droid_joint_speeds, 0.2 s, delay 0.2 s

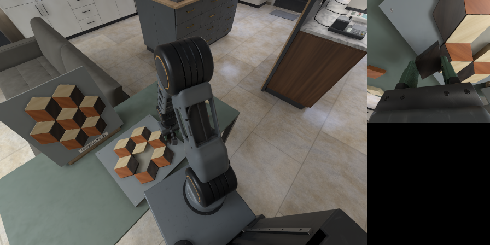R joints 5 26 133 -1 20 0, 379 -31 920, 0 -1 -100, 8 100 -1, 51. Torso joints 583. Base. Camera 1 128 1600, 48 -31 -82, -54 -84 0

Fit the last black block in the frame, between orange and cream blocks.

[-0.63, 0.14, -0.13, -0.02, -0.01, 0.10, 0.49, 0.000, 0.000, 0.000, 0.00]
